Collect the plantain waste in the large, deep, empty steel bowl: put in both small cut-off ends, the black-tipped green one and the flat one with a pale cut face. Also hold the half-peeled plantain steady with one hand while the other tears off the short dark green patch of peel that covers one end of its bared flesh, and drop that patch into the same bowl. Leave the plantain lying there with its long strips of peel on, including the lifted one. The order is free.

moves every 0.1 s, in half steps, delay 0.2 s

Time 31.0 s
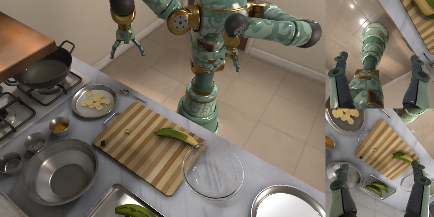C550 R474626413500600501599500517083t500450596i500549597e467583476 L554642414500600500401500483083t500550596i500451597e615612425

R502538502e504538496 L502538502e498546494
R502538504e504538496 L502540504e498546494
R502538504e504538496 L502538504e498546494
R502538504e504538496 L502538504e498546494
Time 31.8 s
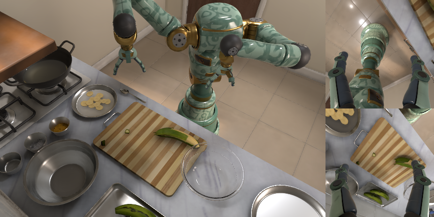C550 R474641413500600500599500517083t500450596i500549597e470599476 L554657414500600500401500483083t500550596i500451597e614631423

hold
hold
hold
hold
hold
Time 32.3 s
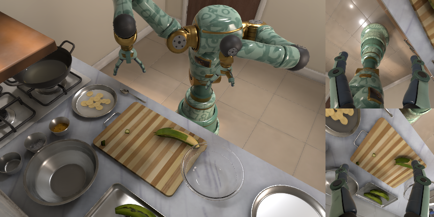C550 R474641413500600500599500517083t500450596i500549597e470599476 L554657414500600500401500483083t500550596i500451597e614631423

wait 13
R494514494500498500500t500506500i500491499e484514486
R484532480500496500500t500512496i500488496e472530474
R476548468500496500500t500511495i500489494e472534462
R470560460498494500500t500510492i500488489
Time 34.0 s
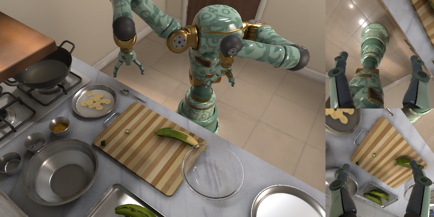C550 R472645411500600501598500518073t500457596i500541596e467603474 L554657414500600500401500483083t500550596i500451597e614631423

R466568454498492502500t500513491i500489491
R464572452500492502500t500512493i500490494
R464574452500492500500
R464574452500492500500t500505498
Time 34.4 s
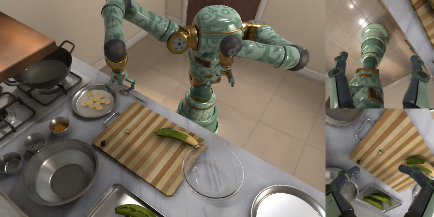C550 R465659401500600500597500523042t500473586i500526586e462610464 L554657414500600500401500483083t500550596i500451597e614631423

R466572452498492500500i500497499
R468568454498492500500
R470558462498494500500
R476548470500494502500i500499500
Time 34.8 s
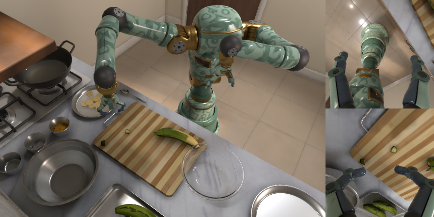C550 R457675390500600500596500529034t500478584i500522585e459619452 L554657414500600500401500483083t500550596i500451597e614631423

R482536478
R488526484498498500500
R494512492498498500500
hold
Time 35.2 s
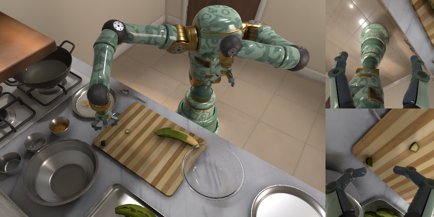C550 R452684384500600500595500532032t500478584i500522585e460624445 L554657414500600500401500483083t500550596i500451597e615631423

hold
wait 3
R504496506
hold
R504496506
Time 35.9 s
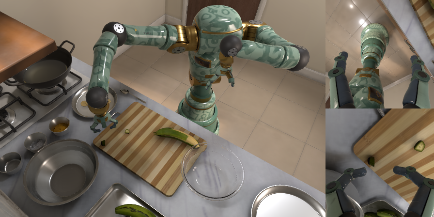C550 R452685383500600500595500533032t500478584i500521585e460625445 L554657414500600500401500483083t500550596i500451597e614631423

hold
hold
R496512490500506500500
R488528478500512500500
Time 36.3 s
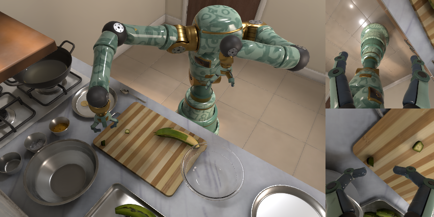C550 R452685384500600500595500533032t500478584i500521585e460624445 L554657414500600500401500483083t500550596i500451597e614631423

R486542476500512500500
R488548482500508500500
R494544490
R498532498
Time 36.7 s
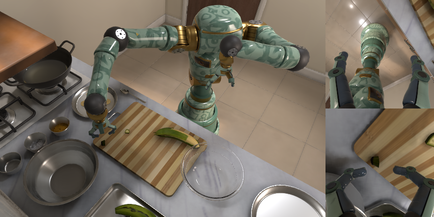C550 R449692379500600500597500526032t500478584i500521585e463629437 L554658414500600500401500483083t500550596i500451597e614631423

R502516504
hold
R502498504
hold
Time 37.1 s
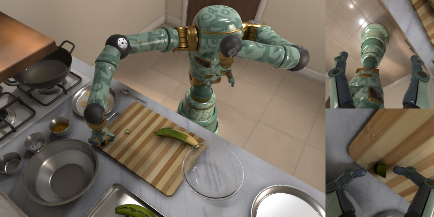C550 R448698378500600500597500525032t500478584i500521585e463631435 L554657414500600500401500483083t500550596i500451597e614631423

Rt500504500i500495500
hold
Rt500504500i500495500
Ri500495500
Rt500502500i500495500
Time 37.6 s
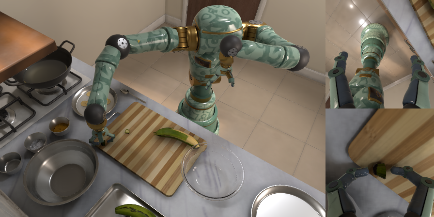C550 R448698378500600500597500525024t500482584i500517585e463631435 L554657414500600500401500483083t500550596i500451597e614631423

Rt500502500i500495500
Rt500503500i500495500
Rt500504500i500495500
Rt500504500i500495500
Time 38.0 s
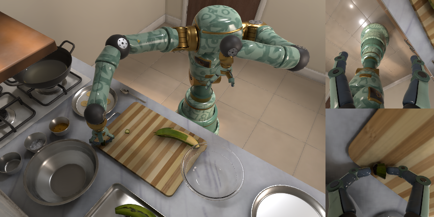C550 R448698378500600500597500525016t500485584i500511585e463631435 L554657414500600500401500483083t500550596i500451597e614631423

Rt500504500i500495500
Rt500500499i500497498
Rt500501498i500496497
Rt500503498i500495497
